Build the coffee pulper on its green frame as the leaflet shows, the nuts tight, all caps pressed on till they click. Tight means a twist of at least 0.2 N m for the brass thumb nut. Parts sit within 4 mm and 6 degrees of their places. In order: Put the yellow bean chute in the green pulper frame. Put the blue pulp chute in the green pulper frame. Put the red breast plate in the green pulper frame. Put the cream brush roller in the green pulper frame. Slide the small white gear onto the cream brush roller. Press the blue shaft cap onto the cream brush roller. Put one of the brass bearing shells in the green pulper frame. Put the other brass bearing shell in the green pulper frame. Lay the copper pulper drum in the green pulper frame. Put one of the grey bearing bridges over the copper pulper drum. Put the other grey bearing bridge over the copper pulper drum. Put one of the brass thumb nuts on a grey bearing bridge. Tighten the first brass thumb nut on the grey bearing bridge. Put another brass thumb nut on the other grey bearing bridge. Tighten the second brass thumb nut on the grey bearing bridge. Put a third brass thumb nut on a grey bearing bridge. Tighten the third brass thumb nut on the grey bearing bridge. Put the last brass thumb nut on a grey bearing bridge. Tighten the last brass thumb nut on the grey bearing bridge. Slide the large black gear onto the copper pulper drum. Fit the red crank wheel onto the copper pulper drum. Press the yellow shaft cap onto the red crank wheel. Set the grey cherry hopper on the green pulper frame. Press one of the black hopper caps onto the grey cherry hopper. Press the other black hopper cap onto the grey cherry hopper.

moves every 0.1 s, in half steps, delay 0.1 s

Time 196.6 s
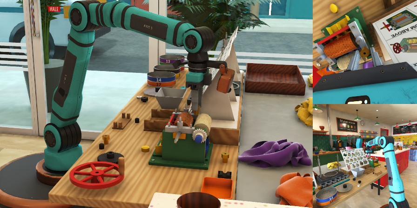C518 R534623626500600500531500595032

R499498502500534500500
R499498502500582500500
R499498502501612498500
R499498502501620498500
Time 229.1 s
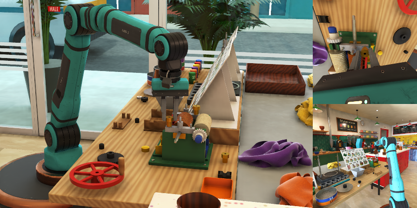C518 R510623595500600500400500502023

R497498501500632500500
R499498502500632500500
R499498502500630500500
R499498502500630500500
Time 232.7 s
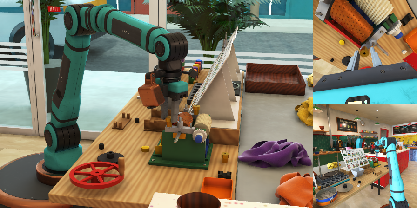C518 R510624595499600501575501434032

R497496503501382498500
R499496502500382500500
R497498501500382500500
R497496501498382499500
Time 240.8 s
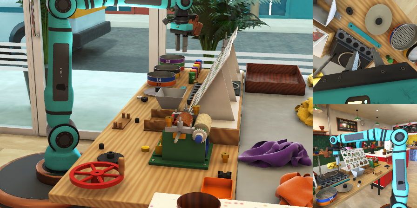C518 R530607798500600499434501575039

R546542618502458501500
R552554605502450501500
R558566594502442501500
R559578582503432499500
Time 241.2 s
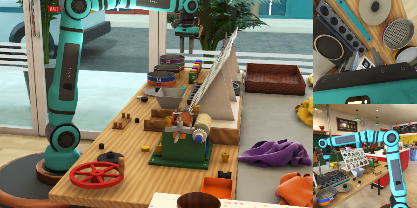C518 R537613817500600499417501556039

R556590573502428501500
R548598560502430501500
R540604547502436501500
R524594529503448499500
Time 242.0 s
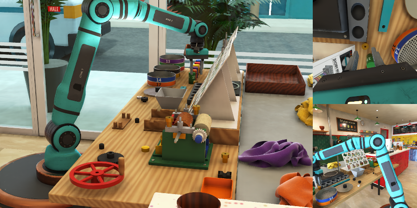C518 R551645835500600499401500488039

hold
hold
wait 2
R497496495
hold
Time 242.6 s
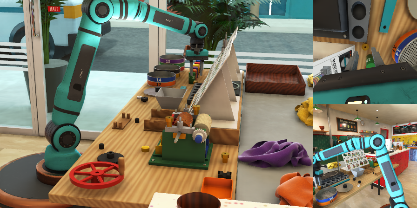C518 R551645835500600499401500487039

hold
R499498497
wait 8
R496512499
R496528501502500501500
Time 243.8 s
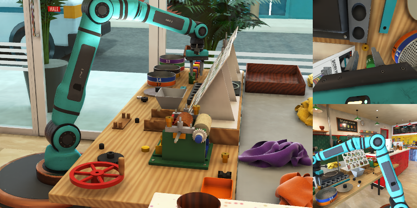C518 R551645834500600499401500487039

R496538501
R497538501
R496532499
R496526499
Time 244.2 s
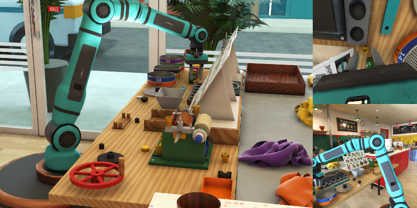C518 R550651834500600500401500487039

hold
R499504497
hold
R498498499500500500461
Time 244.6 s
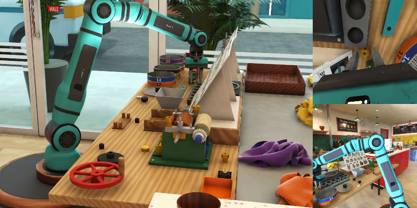C518 R550655834500600500401500487039

hold
hold
hold
R499496497
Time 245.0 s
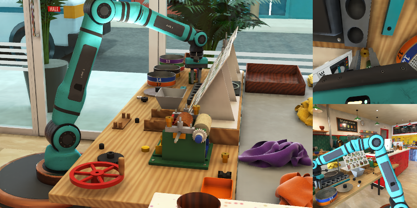C518 R550655834500600500401500487024

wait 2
R498474499
R498450499
R496422499500508500500
R496410499500514500500
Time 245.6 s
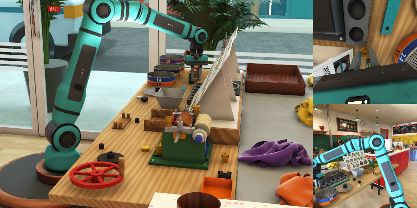C518 R550650834500600500401500487024

R490402491500520500500
R483398480500522500500
R469396460500530500500
R455396443500536500500
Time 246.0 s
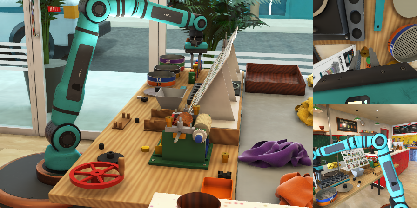C518 R549633832500600500400500500024

R447400430500538500500
R441406422500536500500
R442418412500532500500
R444430402499530502500
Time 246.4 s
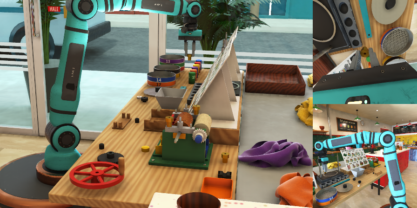C518 R539615820500600501403500523024

R449444391499526502500
R455454385498524499500
R460464378498526499500
R463470374498530499500
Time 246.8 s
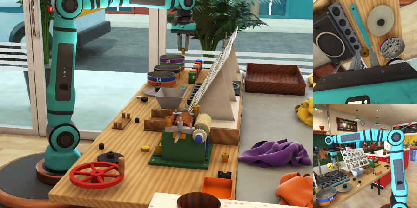C518 R530606800500600501408499539024

R466476371498538499500
R469480370498542499500
R471484369497544501500
R471488369499544502500
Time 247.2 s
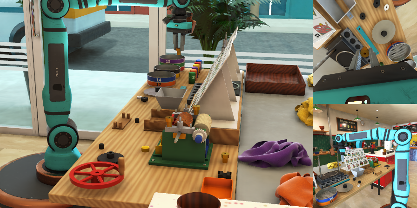C518 R524602777500600501420500560024

R473490369498542499500
R473492369498540499500
R476494368498538499500
R477494369498536499500
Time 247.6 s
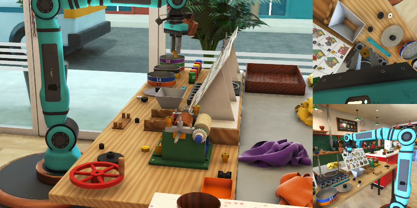C518 R520600754500600501438499579024

R478498367497536501500
R477498369497534501500
R478500367497536501500
R480500367498536499500
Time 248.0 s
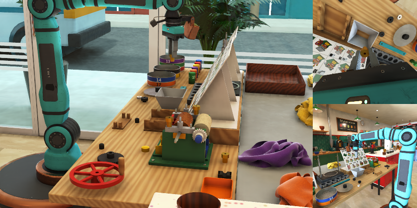C518 R516600730500600501458499591024

R482502368498536499500
R482504368498536499500
R484506367497538501500
R487508365497540501500
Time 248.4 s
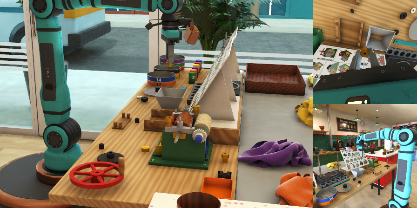C518 R512601706500600502480499598024

R491510367497542501500
R491510367496542501500
R493514367496536501500
R496516368497526501500
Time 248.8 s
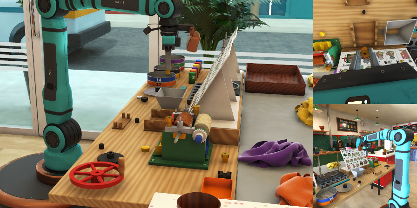C518 R511603682500600501506499600024

R501520368498514499500
R505524369
R509528370498502499500
R514534372
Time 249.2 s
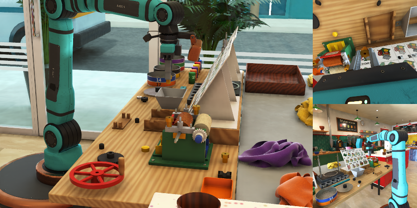C518 R511606659500600501515499599024

R521540377
R527546385
R527542404
R524534426
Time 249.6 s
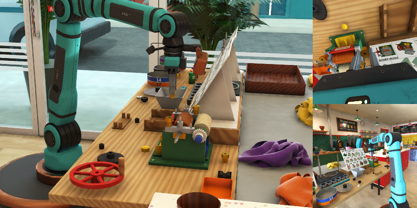C518 R515614637500600501516499599024

R514518458
hold
hold
hold
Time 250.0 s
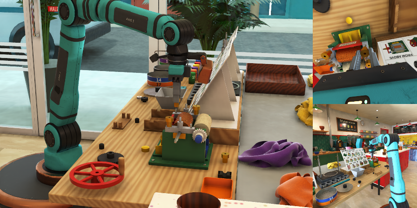C518 R517618629500600500515500599024

hold
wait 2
R499498504
R500498506
hold
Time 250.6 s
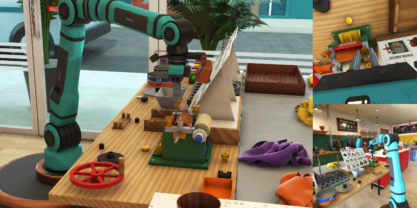C518 R517618629500600500515500599024

R499496504
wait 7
R497498503
R497502503
R497512503
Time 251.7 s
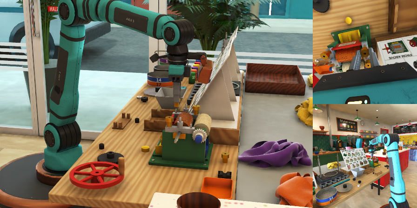C518 R517618629500600500515500599024

R497522501
R497524501
R497520501
R497510503
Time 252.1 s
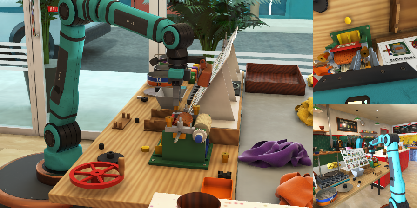C518 R517622629500600500515500599024

hold
R499500502
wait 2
R499500502500542500500
R499500502500586500500
